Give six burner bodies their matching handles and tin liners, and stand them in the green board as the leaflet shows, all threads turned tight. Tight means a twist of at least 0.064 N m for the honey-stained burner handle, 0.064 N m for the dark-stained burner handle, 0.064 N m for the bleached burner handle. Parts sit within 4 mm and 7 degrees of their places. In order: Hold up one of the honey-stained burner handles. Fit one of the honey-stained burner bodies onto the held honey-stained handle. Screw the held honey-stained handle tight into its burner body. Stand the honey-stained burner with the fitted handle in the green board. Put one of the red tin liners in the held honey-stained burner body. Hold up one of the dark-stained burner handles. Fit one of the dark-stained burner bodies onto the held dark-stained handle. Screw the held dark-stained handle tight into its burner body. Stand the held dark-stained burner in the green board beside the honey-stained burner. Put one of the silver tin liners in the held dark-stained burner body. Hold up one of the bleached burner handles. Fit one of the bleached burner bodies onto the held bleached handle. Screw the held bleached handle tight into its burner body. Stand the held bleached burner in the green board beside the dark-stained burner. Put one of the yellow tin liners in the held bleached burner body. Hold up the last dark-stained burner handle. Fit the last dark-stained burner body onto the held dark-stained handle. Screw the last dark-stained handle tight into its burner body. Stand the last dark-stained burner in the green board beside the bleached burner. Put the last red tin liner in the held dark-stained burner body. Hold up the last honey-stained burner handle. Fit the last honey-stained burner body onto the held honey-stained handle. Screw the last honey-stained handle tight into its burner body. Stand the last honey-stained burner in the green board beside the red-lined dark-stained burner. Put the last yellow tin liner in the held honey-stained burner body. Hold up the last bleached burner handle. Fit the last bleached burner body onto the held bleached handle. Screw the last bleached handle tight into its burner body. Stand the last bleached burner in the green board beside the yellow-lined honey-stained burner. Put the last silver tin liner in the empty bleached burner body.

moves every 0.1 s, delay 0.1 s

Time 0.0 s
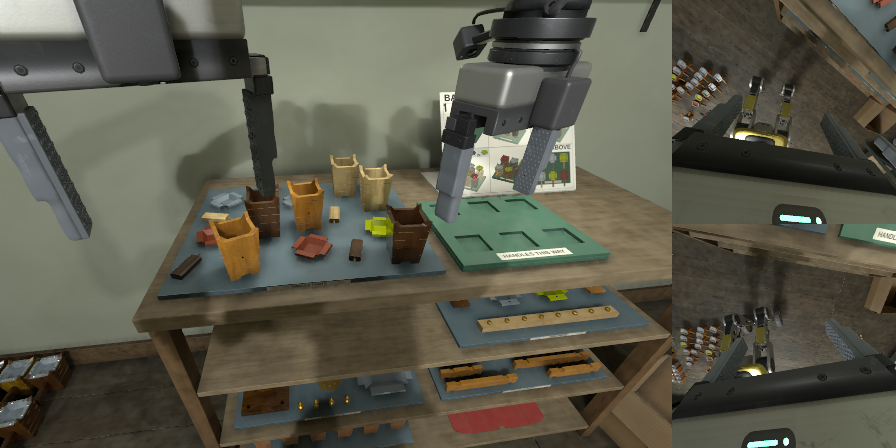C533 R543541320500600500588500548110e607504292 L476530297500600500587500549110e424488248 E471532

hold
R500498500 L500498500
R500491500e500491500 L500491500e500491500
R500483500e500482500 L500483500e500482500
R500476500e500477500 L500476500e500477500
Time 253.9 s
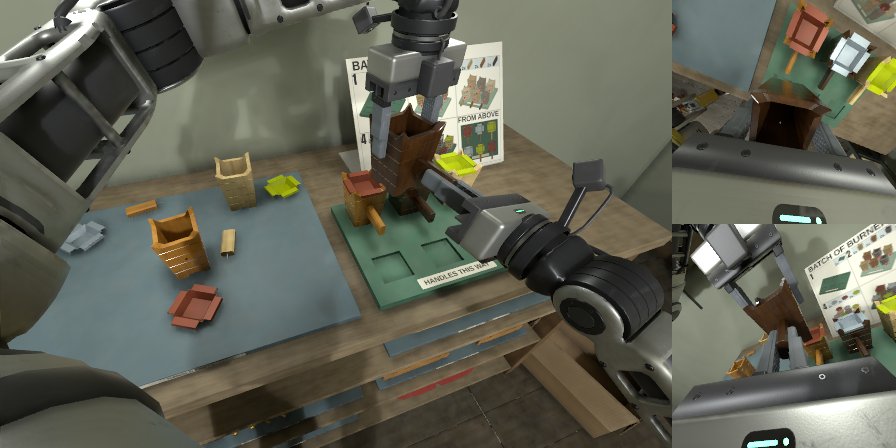C545 R535563333449501586573553543013e594592227 L527561347499600499586501550071e459521328 E526545

R498499500470500551500
R499500500470500552500e464519498
R499500500469500552500
R499499500469500552500
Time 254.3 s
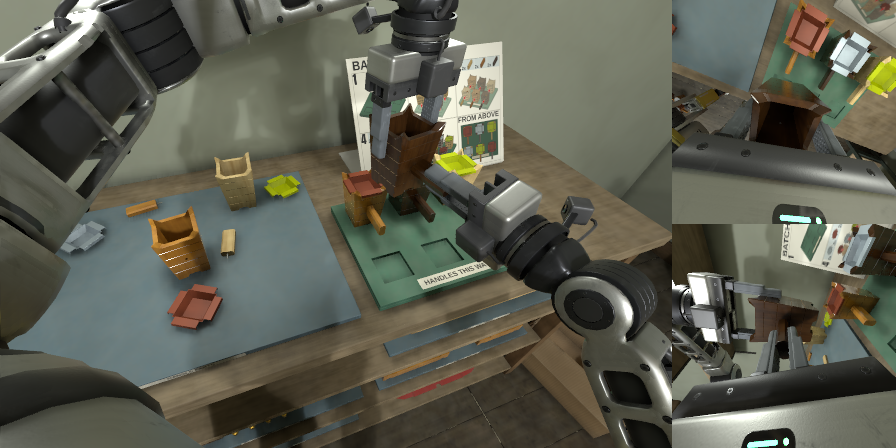C545 R535563333449501586520597511013e582599226 L527561347499600499586501550071e459521328 E526545

R499499500469500552500
R499500500470500552500
R499500500472500548500
R499500500482499530500
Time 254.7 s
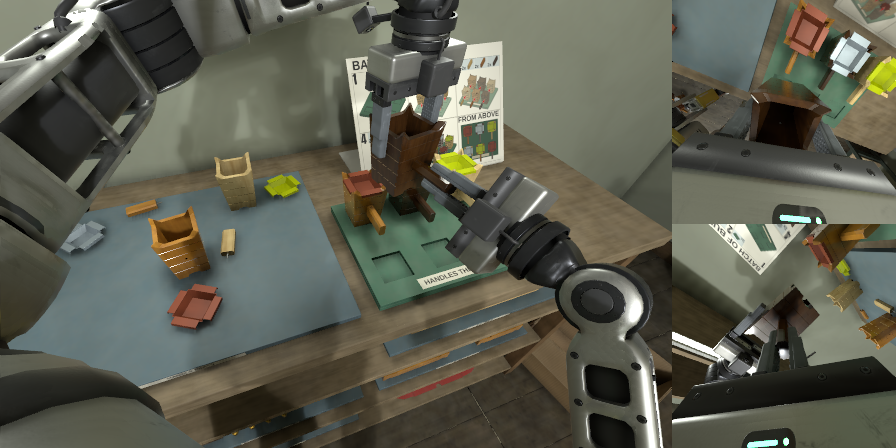C545 R535563333449501586442573464013e559604227 L527561346499600499586501550071e459521328 E526545

R499500500494499511500
hold
R499500500500499500500
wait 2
R500499500500499500521
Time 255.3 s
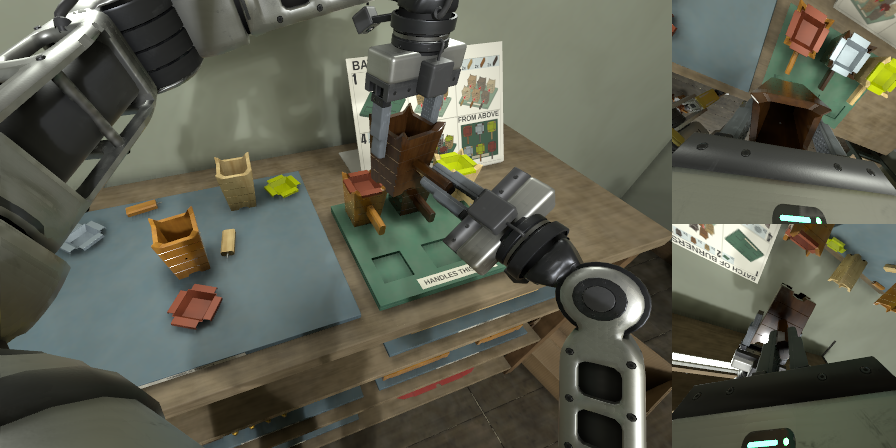C545 R535563333449501586435565460013e556604227 L527561347499600499586501550071e459521328 E526545

hold
R500500500
hold
R500500500502500496500
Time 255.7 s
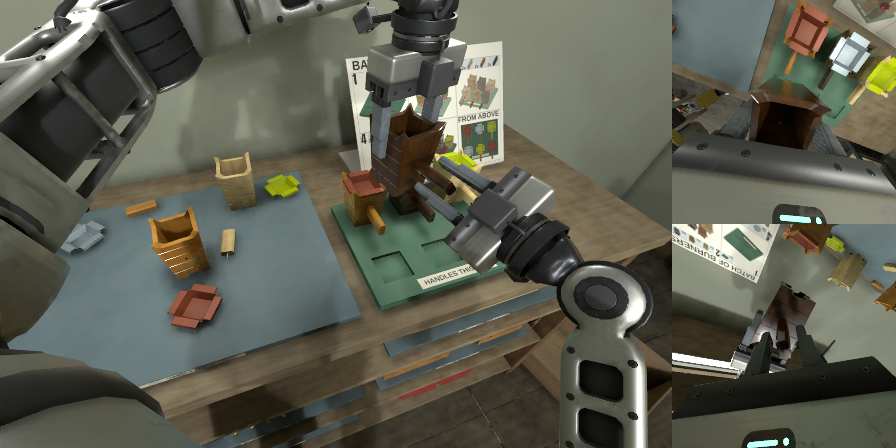C545 R535563333448501585435564460034e557604227 L527561347500600499587501550071e459521328 E526545

R500500500513500479500
R500500500525500460500
R500500499531500450500
R500500499531500448500
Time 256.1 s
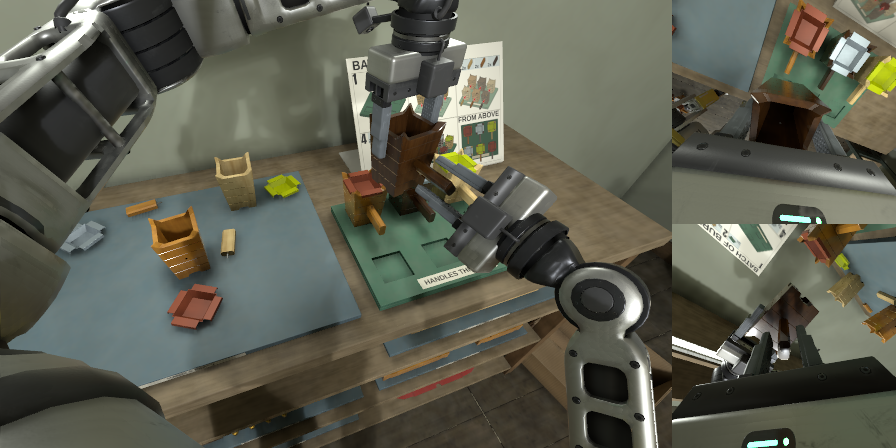C545 R535563333448501586458587474034e564603226 L527561347500600499587501550071e459521328 E526545

R500500500531499448500
R500500500531499448500
R501500500531499449500
R500500499531499449500
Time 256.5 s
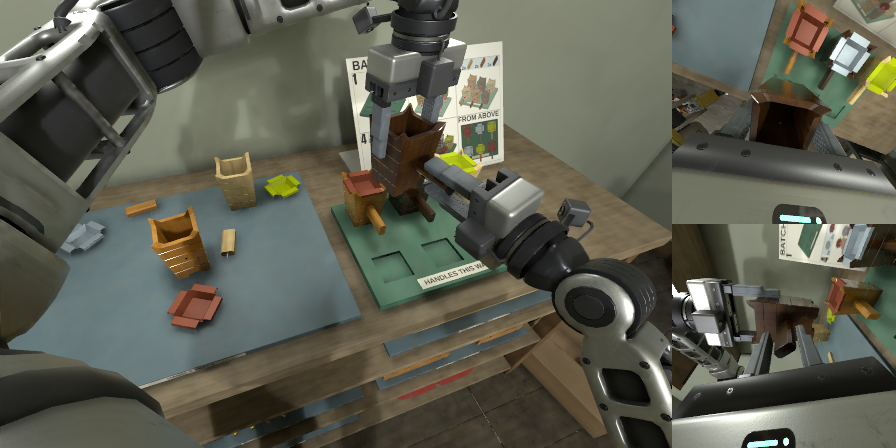C545 R535563333448501586533593519034e583598226 L527561347500600499587501550071e459521328 E526545

R500500500531500449500
R500500500531499449500
R500500500531499448500
R501500500531500448500
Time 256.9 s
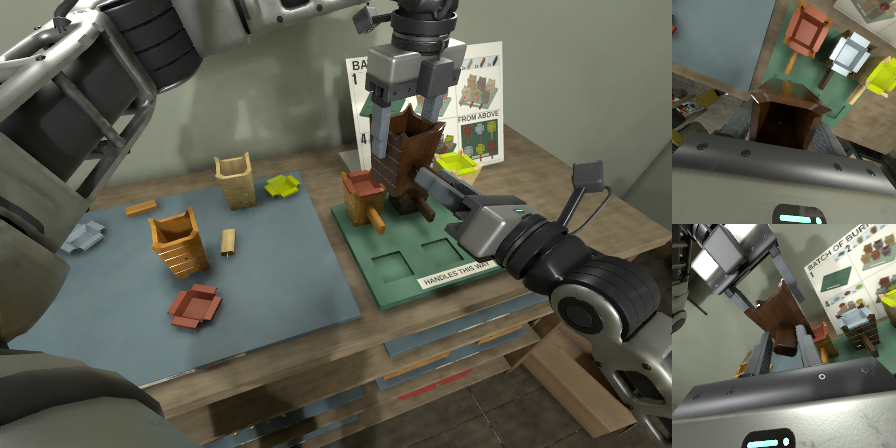C545 R535563333448501585584518551034e601586229 L527561347500600499587501550071e459521328 E526545

R500500499531499449500
R499500500531499449500
R500500500531500449500
R500500500531500449500
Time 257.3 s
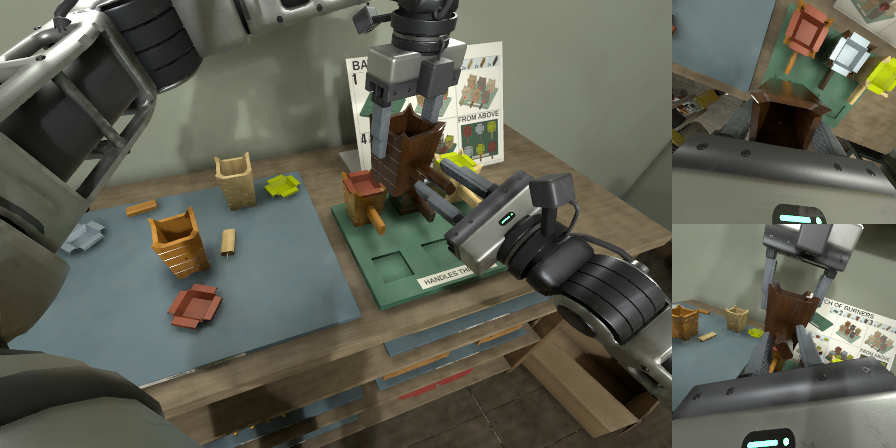C545 R535563333448501585570443543034e607579231 L527561347500600499587501550071e459521328 E526545

R500499500531499449500
R500500500531499448500
R500500500531500448500
R500500500531500449500
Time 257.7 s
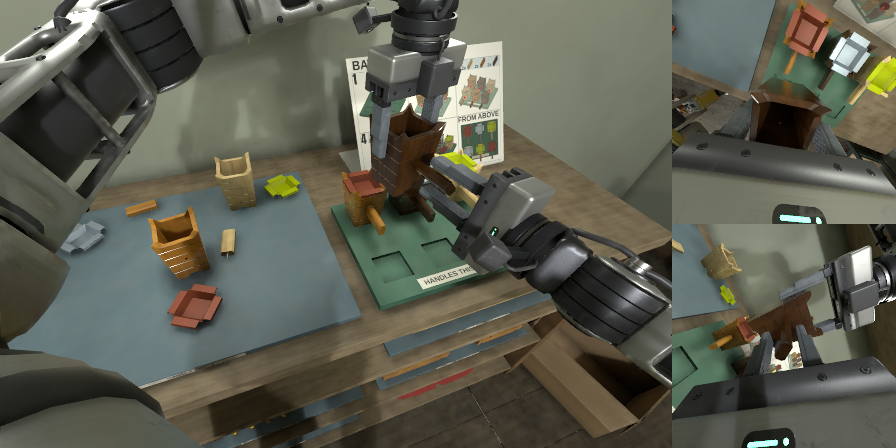C545 R535563333448501585505400504034e612570233 L527561347500600499587501550071e459521328 E526545

R500500500531499449500
R500500500531499449500
R500500500531500449500
R500500500531500449500
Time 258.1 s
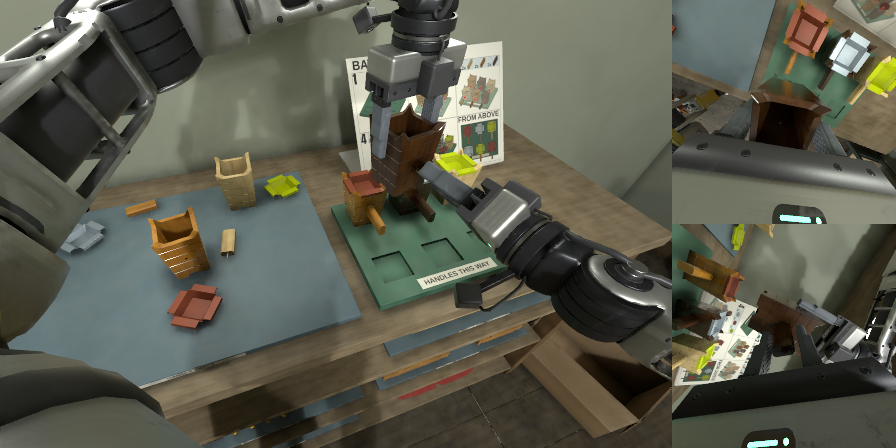C545 R535563333448501585437433462034e616562236 L527561347500600499587501550071e459521328 E526545

R500500500531499449500
R500500500531499449500
R500500500531500449500e502467512
R500500500529500452466
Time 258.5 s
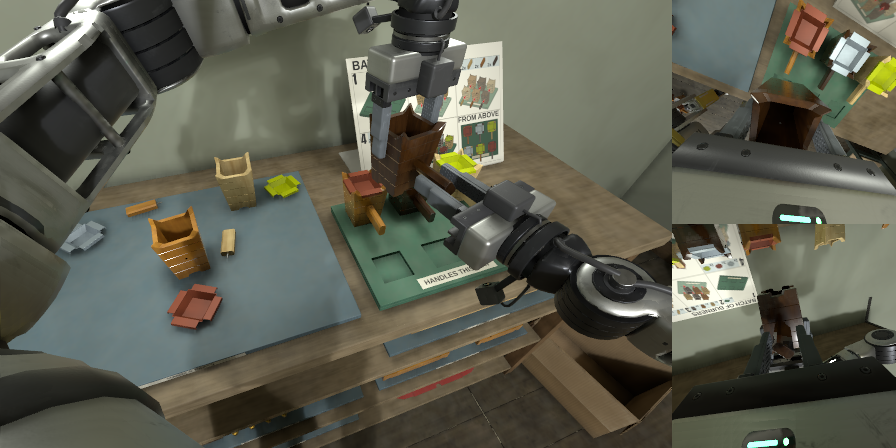C545 R535563333448500585416516449034e618551240 L527561347499600499587501550071e459521328 E526545

R500500500518500469500
R500500500506500489500
hold
R499500500497499504500
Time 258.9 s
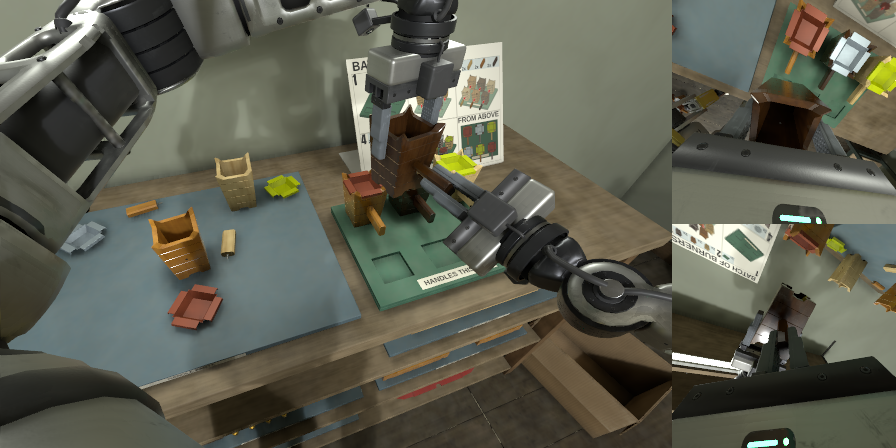C545 R535563333449500586435565460013e618542243 L527561347500600499587501550071e459521328 E526545

R499500500487500522500
R499500500475500541500
R500500499470500550500
R499500499469500551500
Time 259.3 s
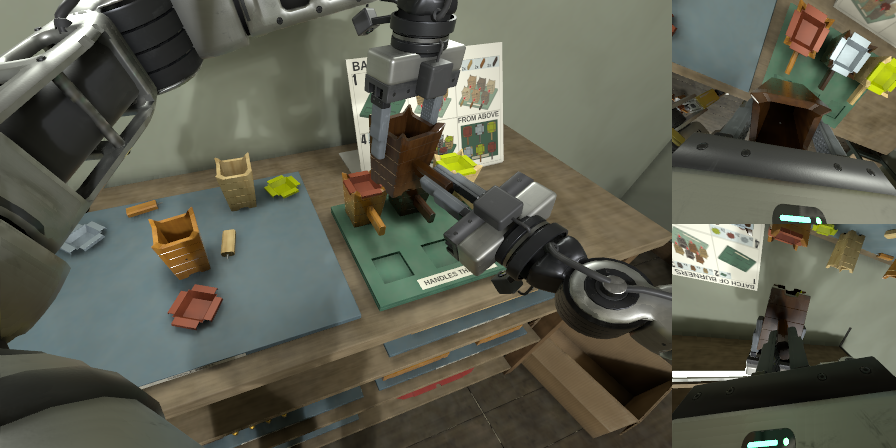C545 R535563333449500586419533451013e618548241 L527561347499600499587501550071e459521328 E526545

R499500500468500552500
R499500500468499552500
R499500500469499551500
R498500499469499551500
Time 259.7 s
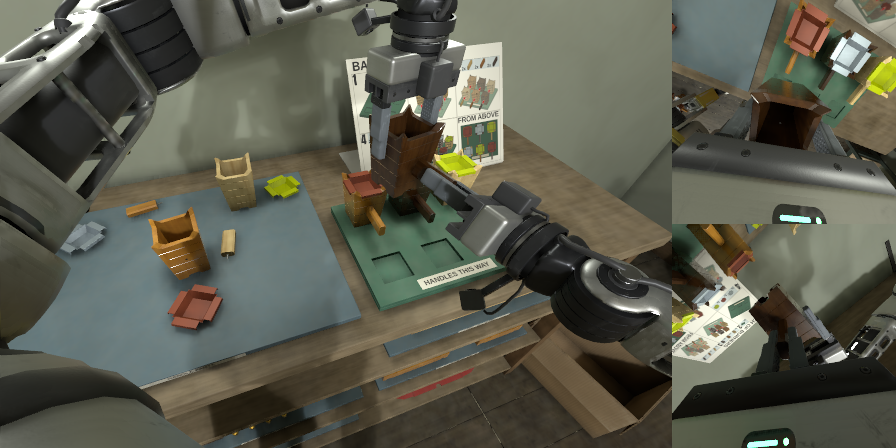C545 R535563333449500586427447457013e616560237 L527561347500600499586501551071e459521328 E526545

R498500499469499552500
R498500499469499552500
R499500499469499551500
R499499500470499551500
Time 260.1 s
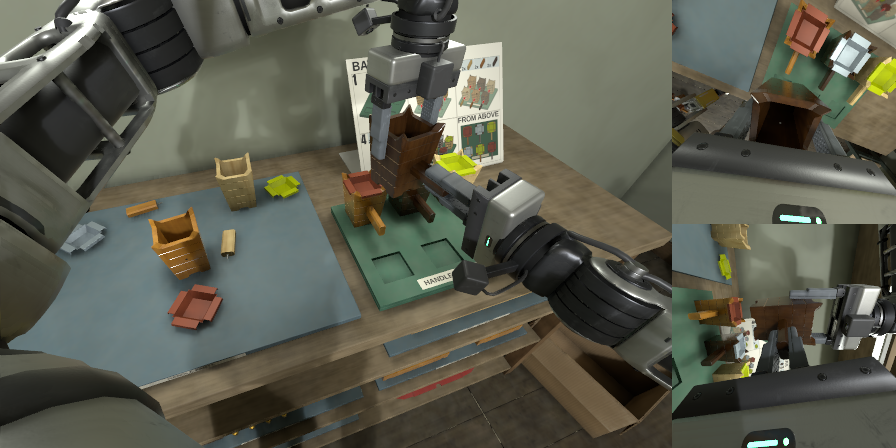C545 R535563333450501586490401495013e613570233 L527561346499600499586501551071e459521328 E526545

R498500500470499552500
R498500500470499552500
R499499499470499552500
R499499499470499552500
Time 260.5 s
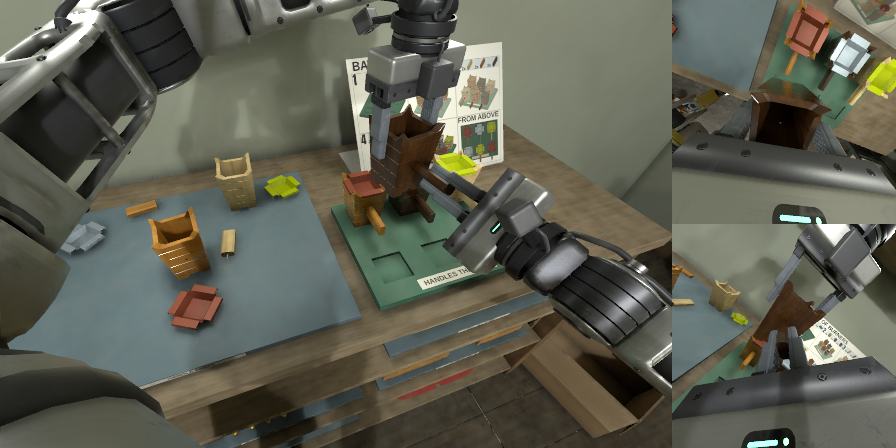C545 R535563333449501586567437540013e606580230 L527561347499600500586501550071e459521328 E526545

R499499500470499552500
R499500500470499552500
R499500500470499552500
R499500500469500552500e475521496
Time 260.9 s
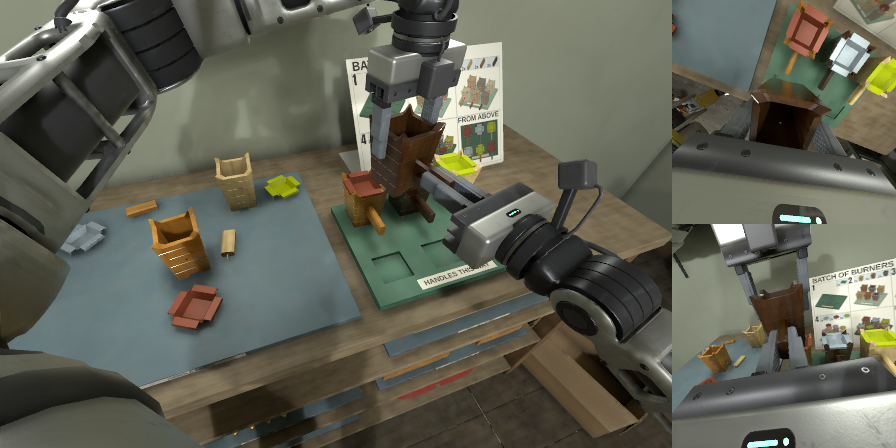C545 R535563333449501586584522550013e597590228 L527561347499600500586501550071e459521328 E526545

R498499500469500551500
R499499500470500551500
R499500500470500552500
R499500500470500552500
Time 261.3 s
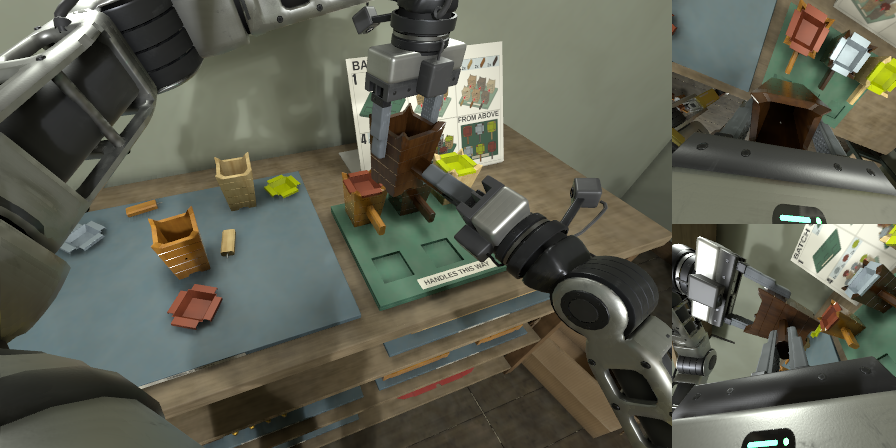C545 R535563333449501586547584527013e586596226 L527561346499600499586501550071e459521328 E526545

R499500500469499552500
R499499500469499552500
R499500500470500552500
R498500500472500548500
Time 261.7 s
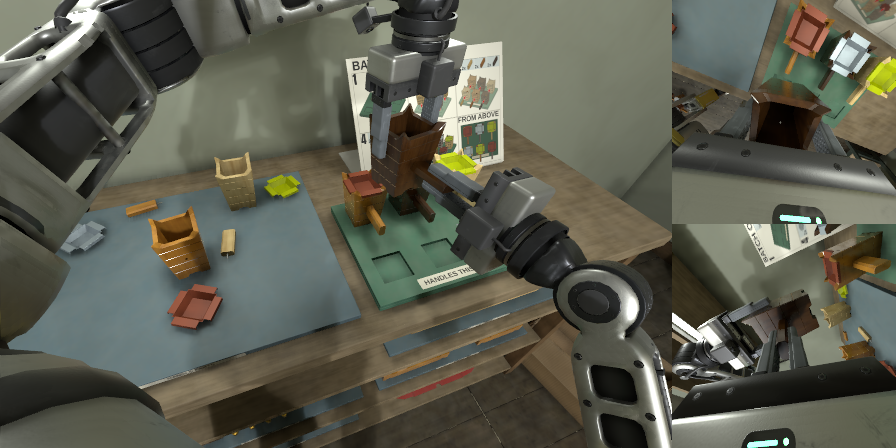C545 R535563333449501586472594482013e568603226 L527561347499600499586501551071e459521328 E526545

R499500499482499530500
R499499499493499511500
hold
R499499500501499500500
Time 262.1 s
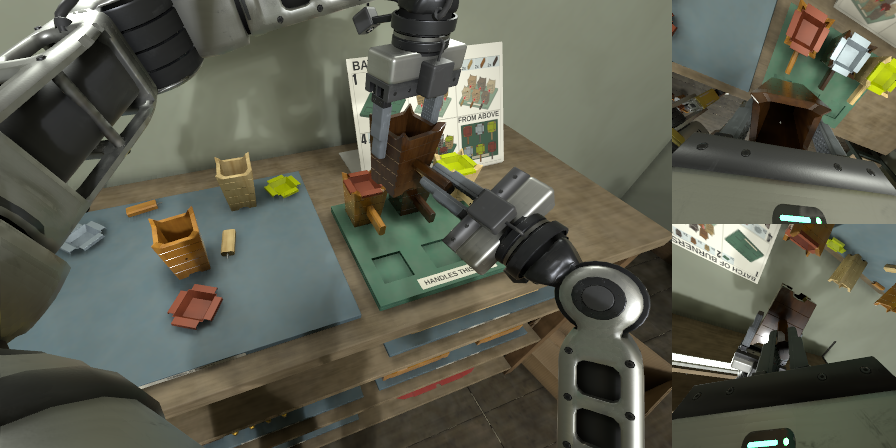C545 R535563333449501586434564460013e556604227 L527561346499600499586501550071e459521328 E526545

hold
hold
R499499499501499500527
hold
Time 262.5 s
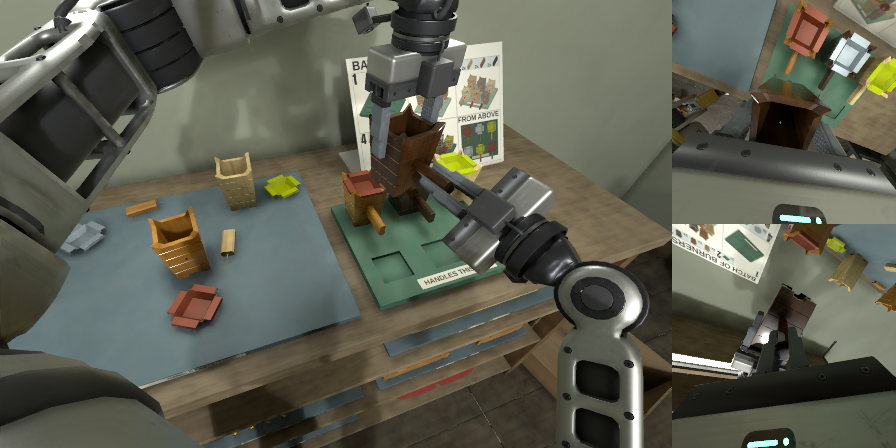C545 R535563333449501586434564460013e556604227 L527561347499600499586501550071e459521328 E526545

R500500500
hold
R501500500502500496500
R501500500513500479500
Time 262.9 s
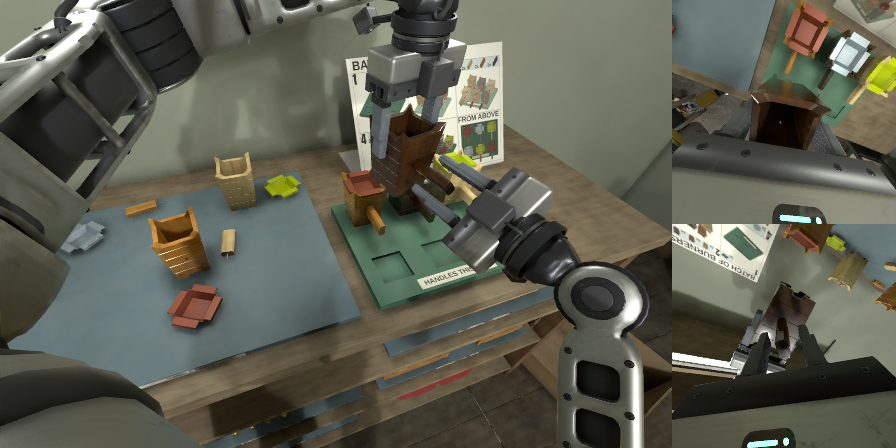C545 R535563333448500585435564460040e556604227 L527561347500600499587501550071e459521328 E526545

R500500500524500460500
R500501500530500450500
R500500500531499448500
R500500500531499448500
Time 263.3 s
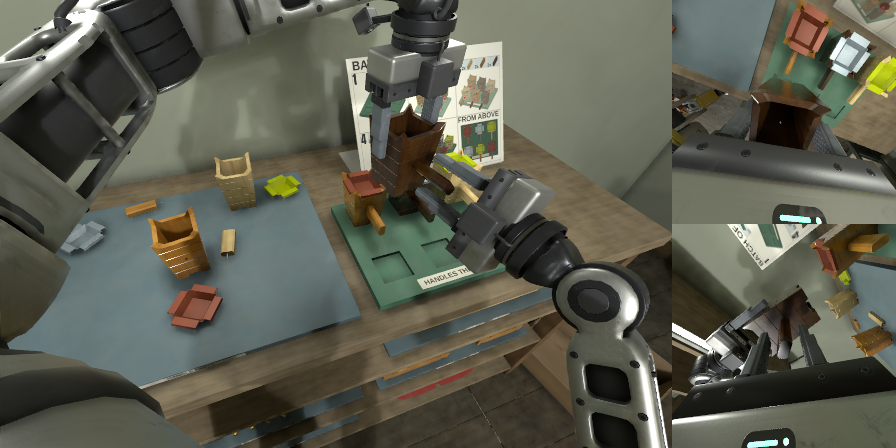C545 R535563333448500586475596485040e568603226 L527561347500600499587501550071e459521328 E526545

R500500500531500449500
R500500499532500449500
R500500499532499448500
R500500500531499448500
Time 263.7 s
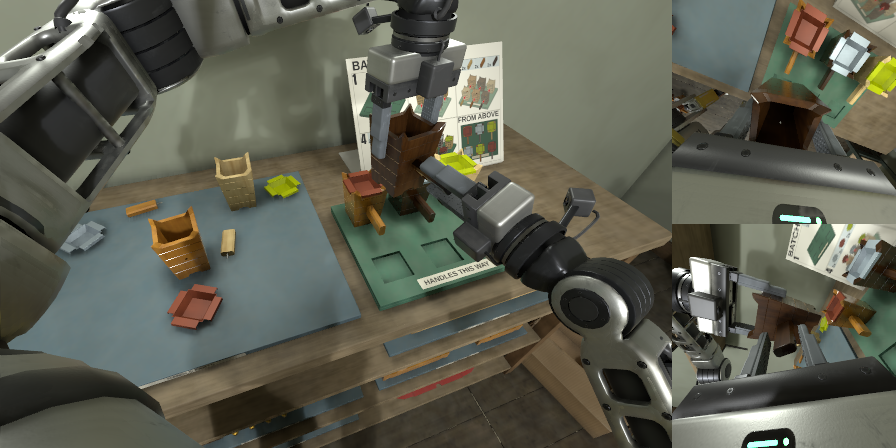C545 R535563333449500586549582529040e586597226 L527561347500600499587501550071e459521328 E526545

R500500500531500449500
R500500500531500449500
R500501500527500450500
R499503503510504455500
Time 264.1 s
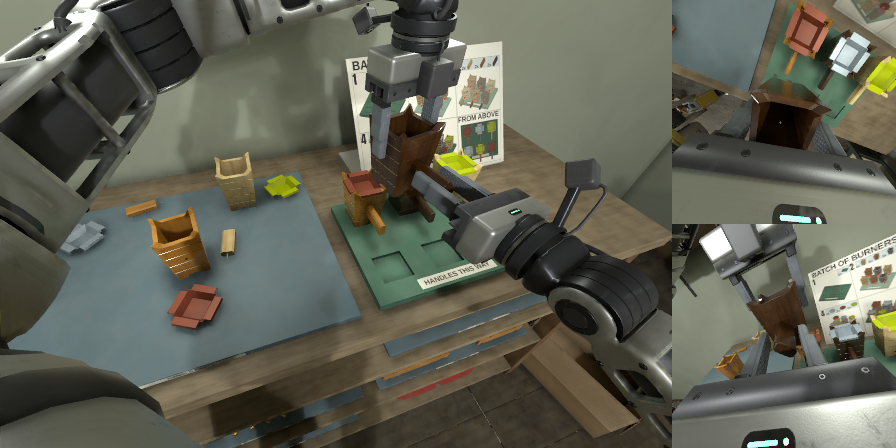C545 R535563333449501586586496551040e602584229 L527561347500600499587501550071e459521328 E526545

R499504505492511463500e499482532
R499503505483515467500e492478545
R501503504482516467500
R502503503482517467500
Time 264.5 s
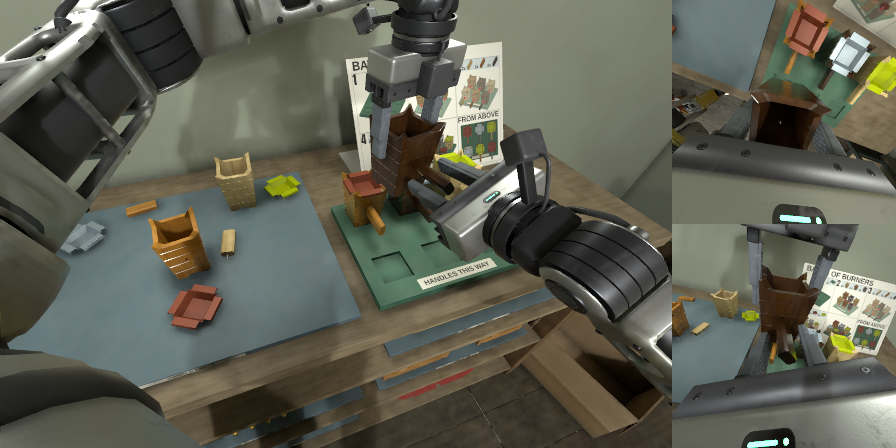C545 R534564335471533590578454543040e600575246 L527561347499600499587501550071e459521328 E526545

R503502502483516469460
R502501501489510480500
hold
hold
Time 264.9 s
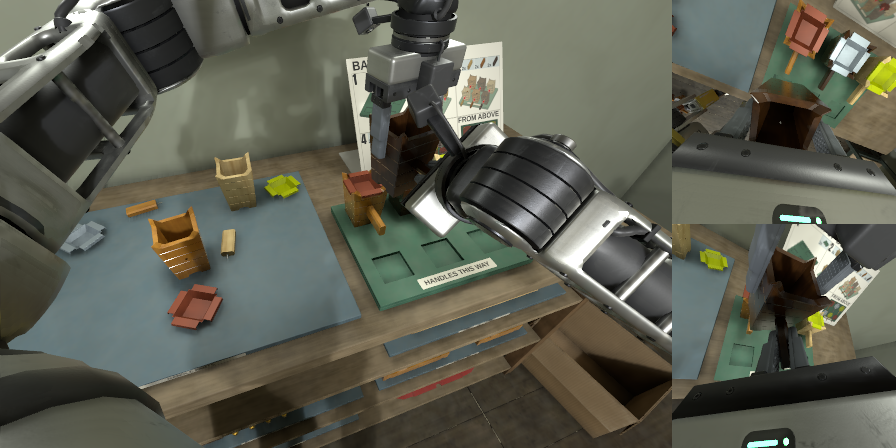C545 R535565336502554584565436540013e593566260 L527561347500600499587501550071e460521328 E526545

R501502500498501503500
R499503500491501513500
R498503499484501525500
R497503498480501531500
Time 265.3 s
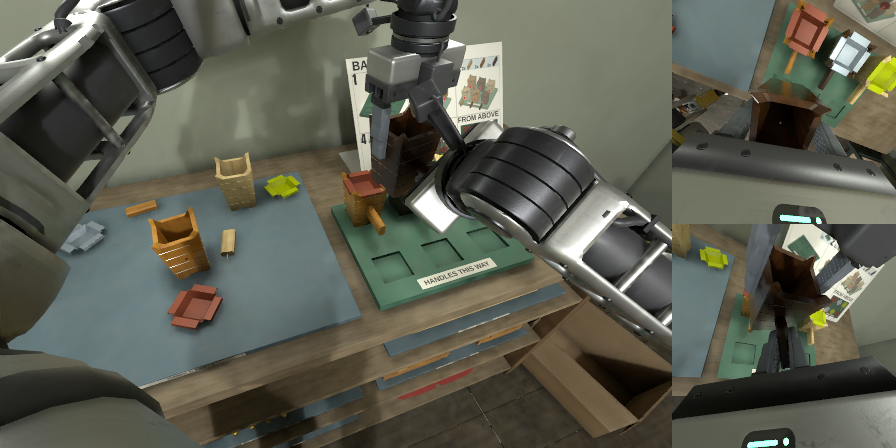C545 R535565335495561579573448544013e592568259 L527561347500600499587501550071e459521328 E526545

R497503498480501532500
R496502498480500532500
R497501498481500530500
R497501499488500519500
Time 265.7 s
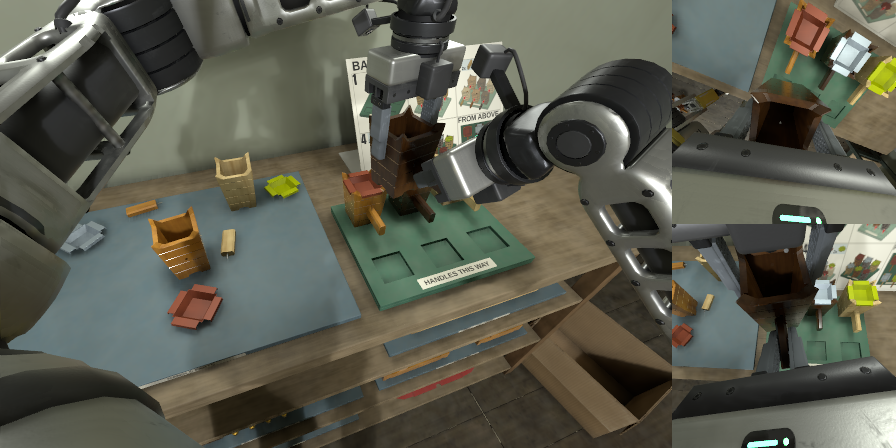C545 R534566335467571563586494551013e590572258 L527562346499600499586501550071e459521328 E526545

R498501499
R499501499497499503500
hold
hold
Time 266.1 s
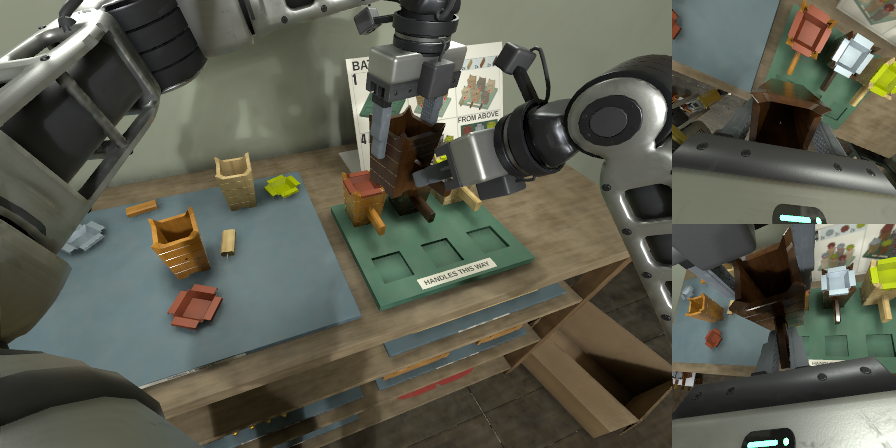C545 R534566335457571556585512550014e589573258 L527561346497600498586503551071e460521328 E526545

R500501500502499496500
R500501500505499491500 L501499501502501497521
R499501500504499493500
R500499501 L499500500500500499500
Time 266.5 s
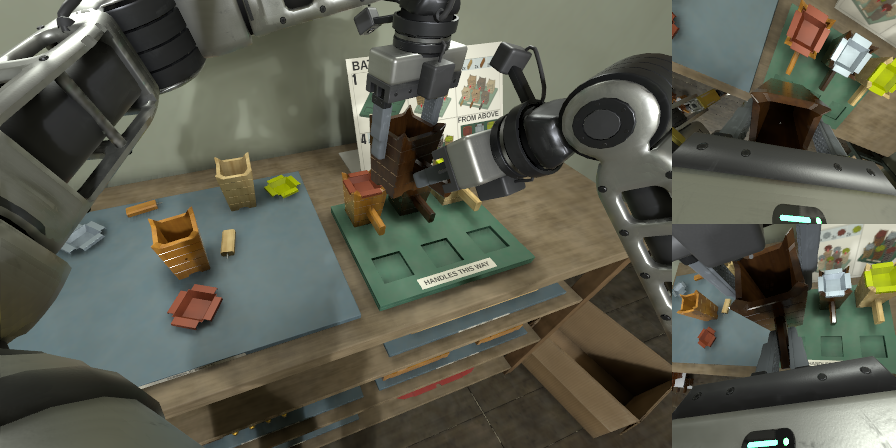C545 R534566334462572558586505551013e589572258 L527561347499600499586501550085e460521328 E526545

L500501500
L500497500
L500477500e503485497
L499456499500501500500e502467492
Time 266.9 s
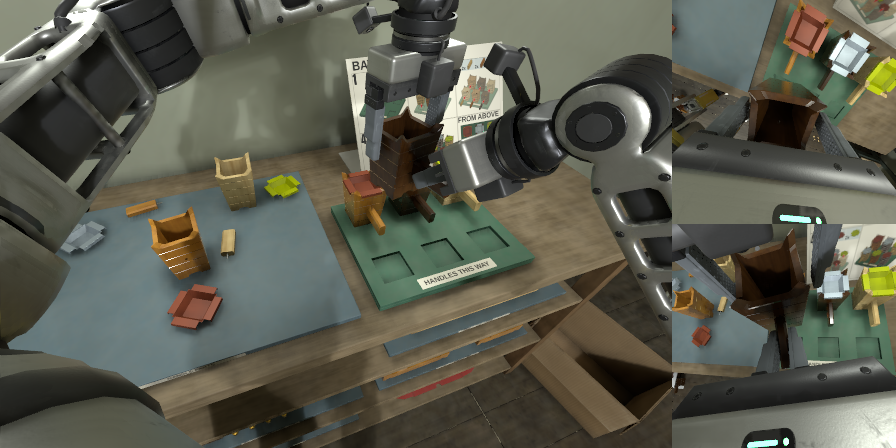C545 R534566335463572559586502552013e589572258 L527561347499600499586501550092e459521328 E526545

L493443497500503500503e499456488
L484444494500505500500e489455485
L465463488500507500500e466466487
L448488482500509500500e444486491
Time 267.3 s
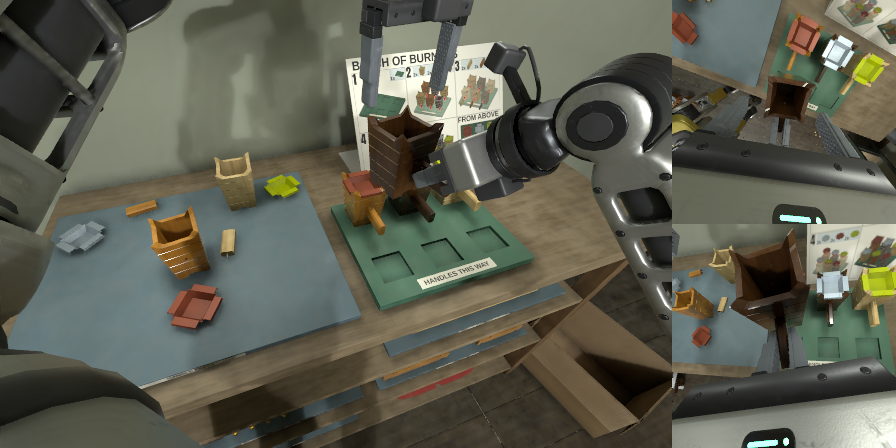C545 R534566335463571559586502552013e589572258 L524540346500600500588501547095e458504324 E526545

R498501500500501500500 L440510479500511500500
L442524480500512500500
L446533481500512500500
R500500499 L449539481500512500500
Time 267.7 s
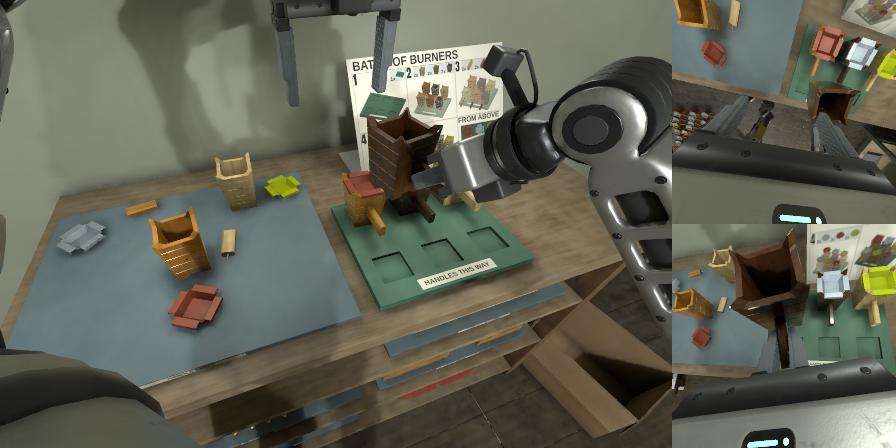C545 R533566335463572559586502551013e589572258 L501541337500600501595500532095e433505320 E526545

L450542482500513500500
R500500500 L450542483500513500500
L451542483500513500500
L452542482500512500500
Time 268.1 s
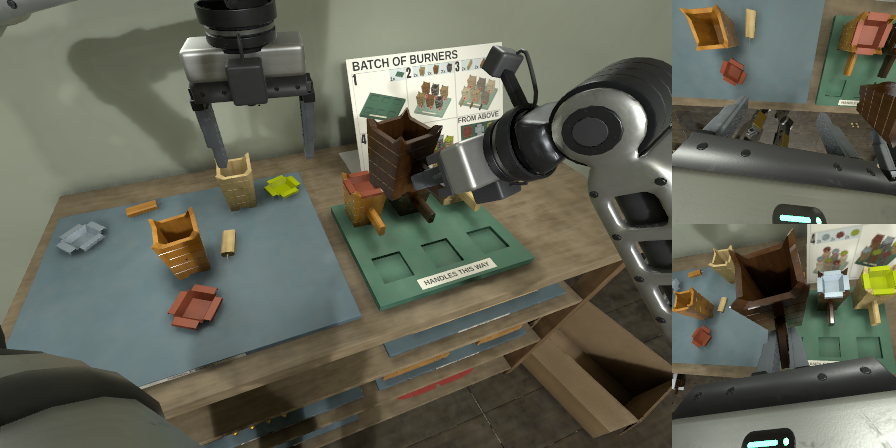C545 R533567334463572559586502551013e589572258 L479558330501600501599499514095e410518312 E526545

L452542482500512500500
L453543483500512500500
L455545484500511500500
L460549486500510500500
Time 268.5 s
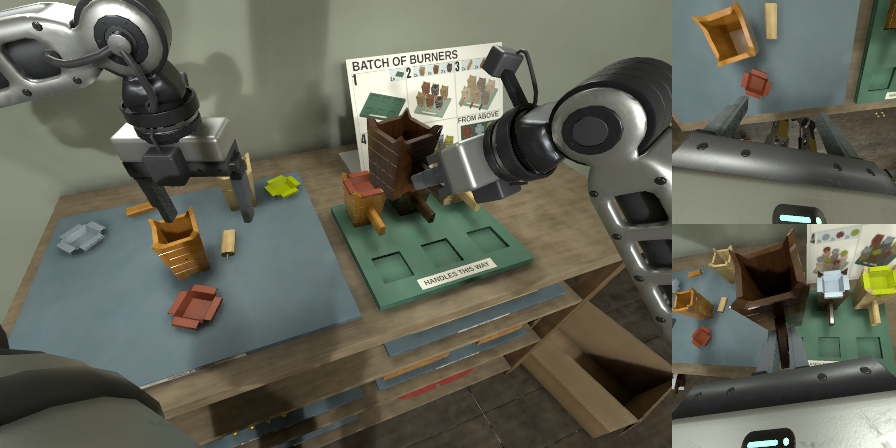C545 R533567335463572559586502551013e589572258 L459576322502600501600498496095e392531294 E526545

L470554490500509500500e485512462
L481558493500507501500e492507479
L491554497501504501500
L497544499
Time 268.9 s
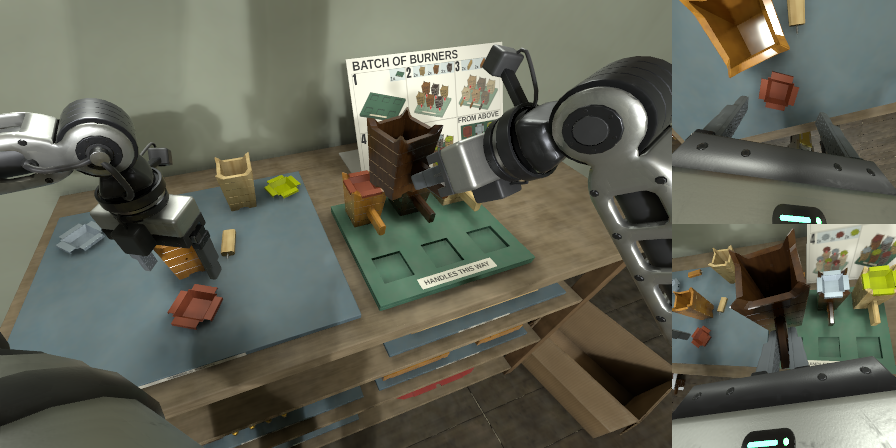C545 R533566335463572559586502551013e589572258 L446599318502600501598498483095e384536278 E526545

L500525500
L501508501500500500500
hold
L500499500
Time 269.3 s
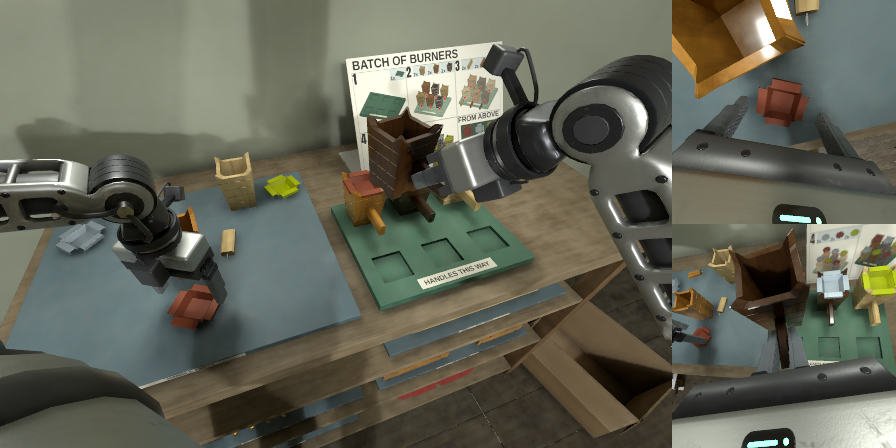C545 R533566335463572559586502551013e589572258 L445611317502600501598498481095e385536280 E526545

L499501499
L498507497499500501500
L497513495499499501500
L498517497499499501500
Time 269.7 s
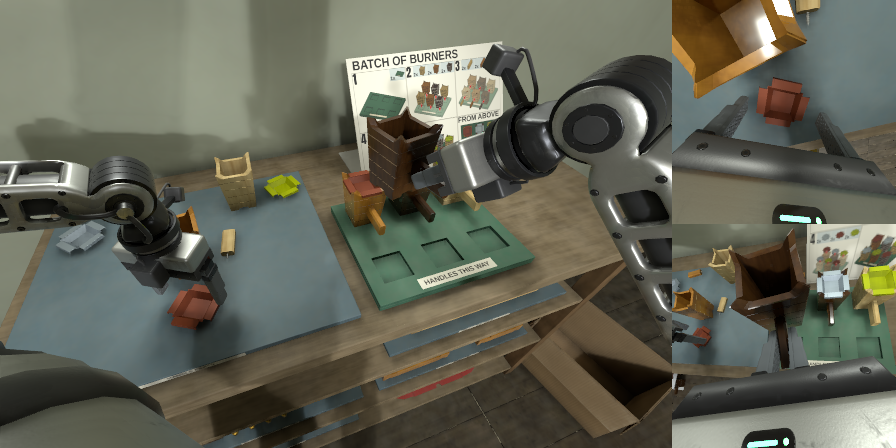C545 R533566335463572559586502551013e589572258 L445612317501600501598499481095e385535281 E526545

L499517499
L500513500
L500509500
hold
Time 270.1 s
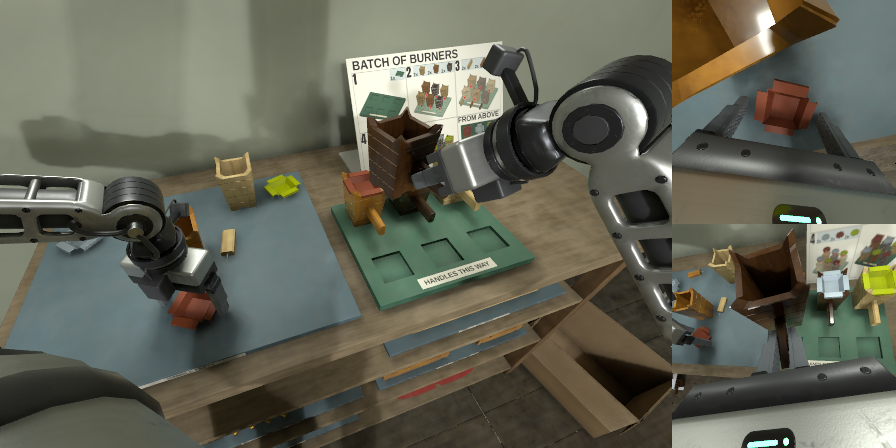C545 R533566335463572559586502551013e589572258 L444619316500600500598499482095e386535284 E526545

hold
hold
L500500500500500500478
hold
